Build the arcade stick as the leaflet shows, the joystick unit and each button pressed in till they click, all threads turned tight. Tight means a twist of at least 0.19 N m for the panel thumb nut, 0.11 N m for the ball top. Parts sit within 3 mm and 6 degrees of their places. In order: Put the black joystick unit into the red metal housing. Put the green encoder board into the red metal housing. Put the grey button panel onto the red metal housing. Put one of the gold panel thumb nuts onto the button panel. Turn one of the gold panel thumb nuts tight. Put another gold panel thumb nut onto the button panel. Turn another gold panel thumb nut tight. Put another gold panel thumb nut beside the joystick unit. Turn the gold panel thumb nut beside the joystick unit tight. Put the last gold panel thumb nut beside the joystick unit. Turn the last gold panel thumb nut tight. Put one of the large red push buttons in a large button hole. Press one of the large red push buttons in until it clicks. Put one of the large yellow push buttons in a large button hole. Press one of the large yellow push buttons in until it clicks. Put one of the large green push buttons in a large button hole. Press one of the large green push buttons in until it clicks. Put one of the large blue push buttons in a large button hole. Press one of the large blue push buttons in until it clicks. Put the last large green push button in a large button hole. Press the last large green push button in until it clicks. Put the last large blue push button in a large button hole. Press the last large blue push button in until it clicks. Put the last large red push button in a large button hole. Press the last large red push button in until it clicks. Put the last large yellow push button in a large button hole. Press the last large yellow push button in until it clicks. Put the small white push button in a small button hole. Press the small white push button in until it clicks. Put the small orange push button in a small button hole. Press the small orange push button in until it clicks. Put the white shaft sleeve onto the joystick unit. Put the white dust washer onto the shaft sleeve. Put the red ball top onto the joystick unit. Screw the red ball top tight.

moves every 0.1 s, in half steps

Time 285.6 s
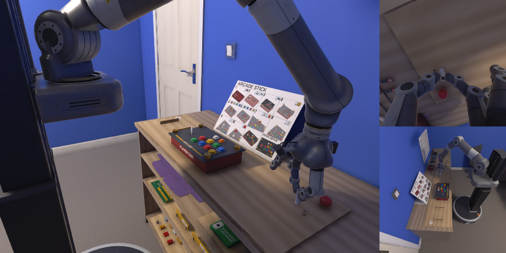C521 R577596381500600507490493599009t500483676i530610668m500515678r470610668e509456383

R440480583i500492505r500492505
R439482586499498503500i500492505r500492505
R439482586499496503500i500492504r500492504
R441480584
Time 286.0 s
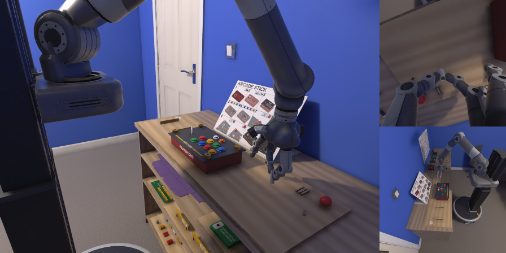C521 R564591400499600507488493599008t500483676i530600674m500514678r470600674e504444393

R441480584500496500500i500496502
R439482586i500496501r500497501
R439482586501498502500e472466554
R441482584501496502500
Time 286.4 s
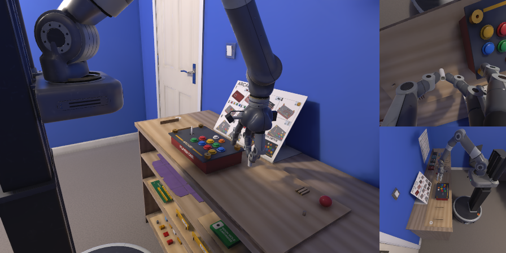C521 R551587419499600507486493599008t500483676i530594676m500514678r470595676e498436404

R441482584
R439480586501498502500
R439480586501496502500
R441482584
